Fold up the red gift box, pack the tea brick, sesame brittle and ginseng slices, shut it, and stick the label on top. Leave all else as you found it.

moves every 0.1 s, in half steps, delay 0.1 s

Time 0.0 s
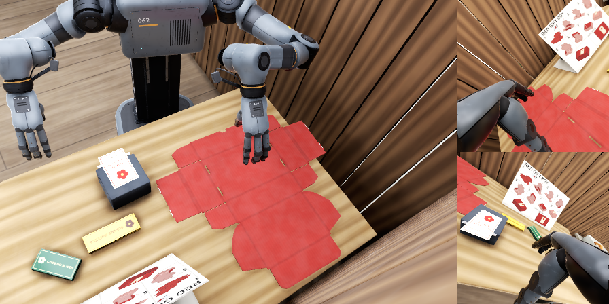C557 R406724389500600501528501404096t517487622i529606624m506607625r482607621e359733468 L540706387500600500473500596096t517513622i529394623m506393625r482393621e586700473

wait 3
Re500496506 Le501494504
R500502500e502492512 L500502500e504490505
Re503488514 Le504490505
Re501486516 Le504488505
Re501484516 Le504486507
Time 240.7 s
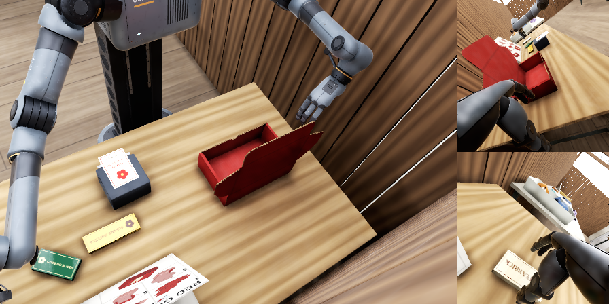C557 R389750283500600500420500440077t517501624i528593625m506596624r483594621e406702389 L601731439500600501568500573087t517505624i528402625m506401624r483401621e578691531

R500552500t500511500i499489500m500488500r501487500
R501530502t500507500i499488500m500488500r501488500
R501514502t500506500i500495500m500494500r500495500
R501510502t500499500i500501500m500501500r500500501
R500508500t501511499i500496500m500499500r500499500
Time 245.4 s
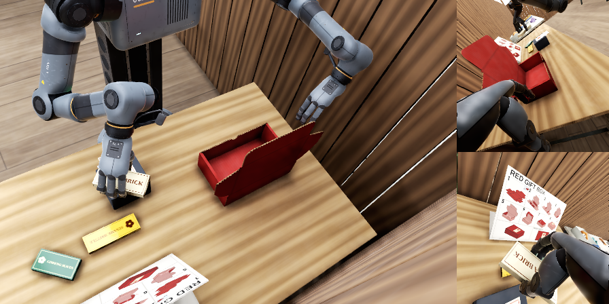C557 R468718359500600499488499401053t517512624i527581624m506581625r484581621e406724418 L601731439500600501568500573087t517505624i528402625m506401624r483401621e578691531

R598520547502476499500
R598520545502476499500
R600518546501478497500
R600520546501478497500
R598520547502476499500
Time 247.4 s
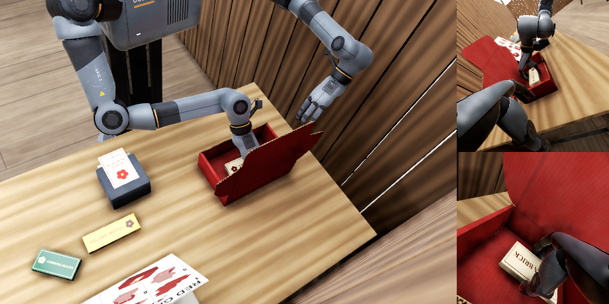C557 R553757399500600500553500415053t517512624i527581624m506581625r484581621e449715404 L601731439500600501568500573087t517505624i528402625m506401624r483401621e578691531

R500518500
R498510501
hold
hold
hold
hold
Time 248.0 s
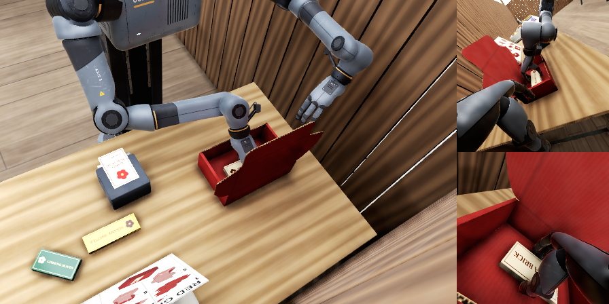C557 R553759399500600500553500415053t517512624i527581624m506581625r484581621e449715405 L601731439500600501568500573087t517505624i528402625m506401624r483401621e578691531

hold
R499504498
R497508499
R500498500
Rt502524496i499488499r500496499
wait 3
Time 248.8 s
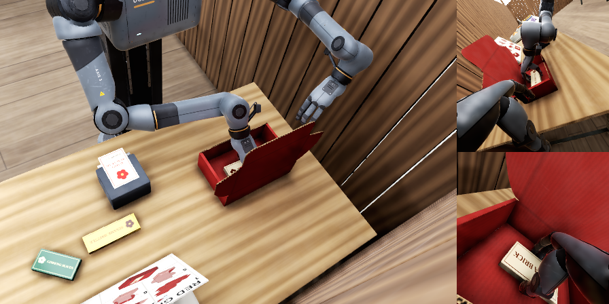C557 R553759399500600500553500415053t517512624i527581625m506581625r484580621e449715405 L601731439500600501568500573087t517505624i528402625m506401624r483401621e578691531

hold
Rt502519497i500490499m500495499r500497500
Rt500506500i500497500m500498500r500499500
Rt500499500i500501500m500501500r500501500
Rt500499500i500501500m500501500r500501500
R498498501t500499500i500502500m500502500r500502500
R498490501t500498500i500502500m500503500r500503500
R498454501t500495500i501506500m500506500r499506500
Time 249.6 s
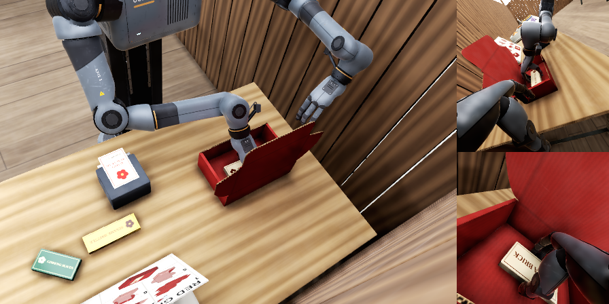C557 R553759399500600500553500415058t517509624i527583625m506583625r484582621e449715405 L601731439500600501568500573087t517505624i528402625m506401624r483401621e578691531

R497416499498498501500t500490500i501510500m500510500r499511500
R490398497t500486500i501514500m500514500r499514500
R476406491t500489500i501509500m500512500r499511500e496484476
R446436478i501506500r499507500e463492472
R418466465e428502476
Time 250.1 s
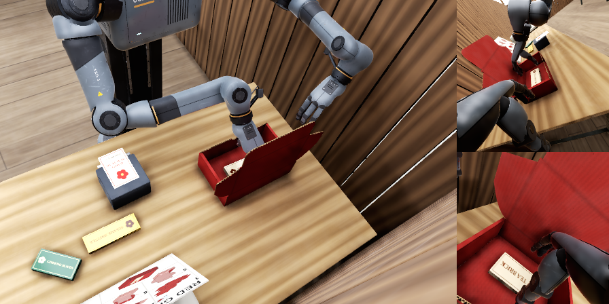C557 R550739399501600500554499416086t517495624i528598625m506598625r483597621e449713401 L601731439500600501568500573087t517505624i528402625m506401624r483401621e578691531

R401486458e407508481
R399494456e403506487
R399498456e398500492
R401500458e396492498
R399498456e394486500
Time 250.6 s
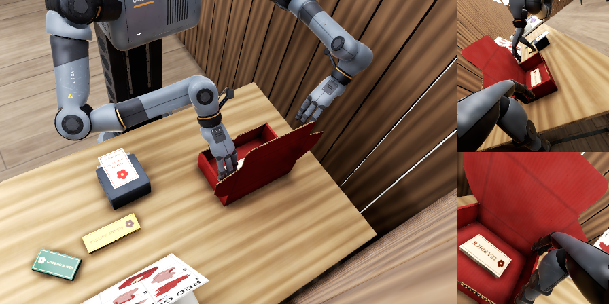C557 R523734387501600500554499416090t517494624i528600625m506600625r483600621e420713396 L601731439500600501568500573087t517505624i528402625m506401624r483401621e578690531

R399498456e394480506
R401498458e396474512
R401496458
R401496458
R401496458
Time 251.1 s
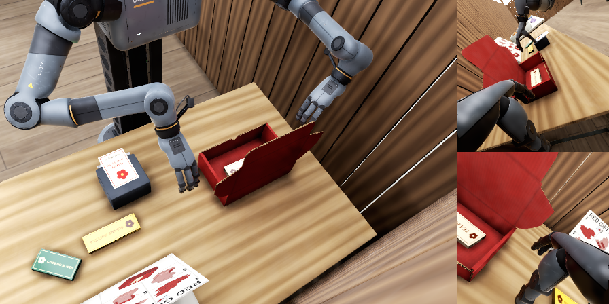C557 R497733375501600500554500416090t517494624i528600625m506600625r483600621e391705401 L601731439500600501568500573087t517505624i528402625m506401624r483401621e578691531

R401496458
R401496458
R401498458e418432545
R401498458
R403496457
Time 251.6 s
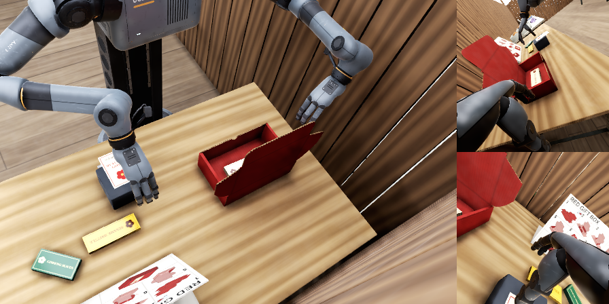C557 R470733363501600500554500416090t517494624i528600625m506600625r483600621e367689412 L601731439500600501568500573087t517505624i528402625m506401624r483401621e578690531

R406500454499500503500
R433514440
R468530424
R510542416
R533546423
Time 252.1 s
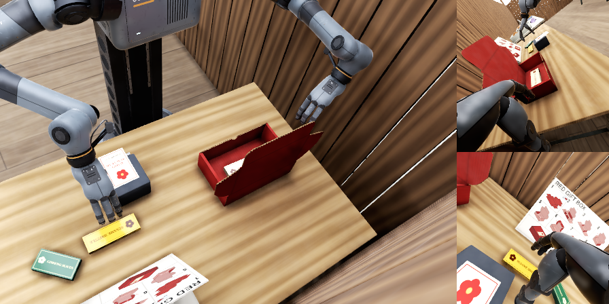C557 R453736349500600500554500416090t517494624i528600625m506600625r483600621e362683417 L601730439500600500568500573087t517505624i528402625m506401624r483401621e578691531

R529530454
R512510485
hold
hold
hold
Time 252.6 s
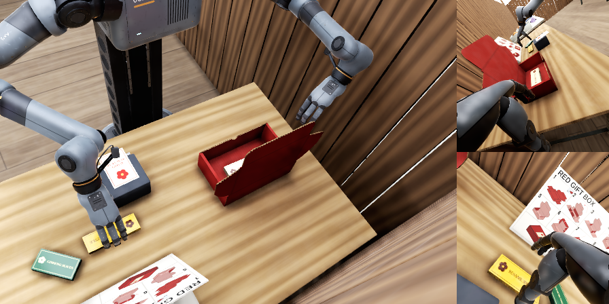C557 R458742339500600500554500416090t517494624i528600625m506600625r483600621e369688409 L601731439500600500568500574087t517505624i528402625m506401624r483401621e578691531

hold
R498530501t500505500i500495500m500495500r500495500
R494558500t500510500i499490500m500489500r501489500
R494572500t500510500i499489500m500488500r501489500
R497570499t500509500i499490500m500488500r501489500
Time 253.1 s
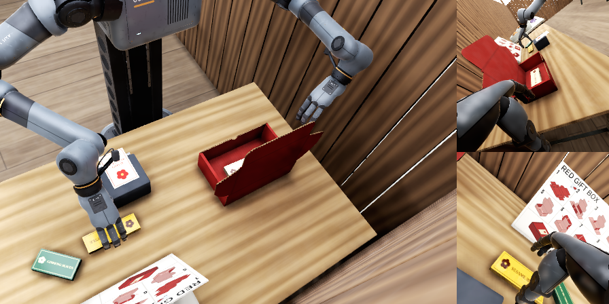C557 R457750339500600500554500416075t517501624i528592625m506593625r483592621e370693411 L601731439500600501568500573087t517505624i528402625m506401624r483401621e578691531

R500552500t500509500i499490500m500488500r501488500
R501530502t500509500i499490500m500488500r501488500
R499516503t500508500i499489500m500489500r501489500
R498508501t500508500i500495500m500499500r500495500
Rt500497500i499495500r500496500
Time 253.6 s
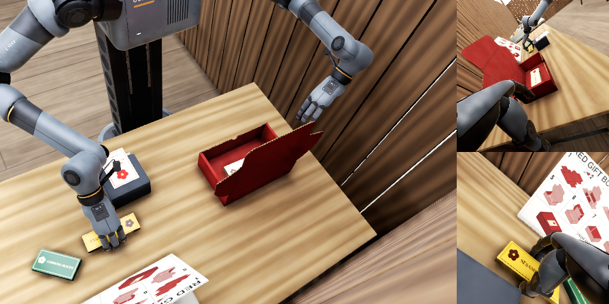C557 R457760339500600500554500416048t517512624i526578625m506577625r485576621e372697413 L601731439500600501568500573087t517505624i528402625m506401624r483401621e578691531

Rt500508499i500494499m500497499r500498499
Rt501519496i499488497m500492498r500497499
R500502500t502530494i499485497m500490498r500496499
Rt502528494i499486497r500497500
Rt502530494i499483497m500490498
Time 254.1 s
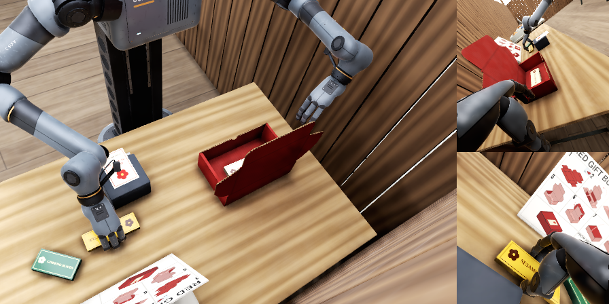C557 R457760339500600500554500416045t517514624i526575625m506575624r485574621e372697413 L601731439500600501568500573087t517505624i528402625m506401624r483401621e578691531

Rt502528494i499484497
Rt502526495m500491498
Rt502525495i499486497m500492498
Rt502523496i499487497
Rt502522497i499488498m500493499
R500500500t502521497i499489498
R500492500t502520497
R500480500
R500460500t501519497
R501440502i499490498m500494498
R501424502e483458487
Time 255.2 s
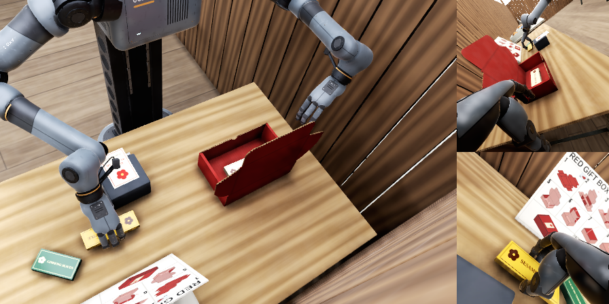C557 R457755339500600500554500416045t517513624i526574625m506574625r485574621e371695412 L601731439500600501568500573087t517505624i528402625m506401624r483401621e578691531

R501422502e484456484
R500450500e490472491
Re497490497
R500498500
Rt501521497i499489498
